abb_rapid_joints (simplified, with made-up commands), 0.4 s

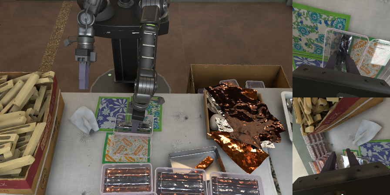R joints -75 59 -74 123 -66 -18 9, 606 -129 211, 71 -4 -71, -71 5 -71, 35. L joints -17 78 -29 47 22 61 -96, 664 69 28, -2 -17 -98, 100 -7 0, 29. Torso joints 555. Camera 1421 125 1063, -66 -1 -75, -1 100 0
T_ROB_R: MoveAbsJ [-74.6,58.6,-74.4,123.1,-65.7,-18.4,8.7], v10, fine, tool0;
T_ROB_R: g_MoveTo 35.4;
T_ROB_L: MoveAbsJ [-17.0,77.7,-29.4,47.4,21.5,61.2,-95.8], v10, fine, tool0;
T_ROB_L: g_MoveTo 29.1;
Set_torso [555.2];

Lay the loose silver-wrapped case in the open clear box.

T_ROB_L: g_MoveTo 46.1;
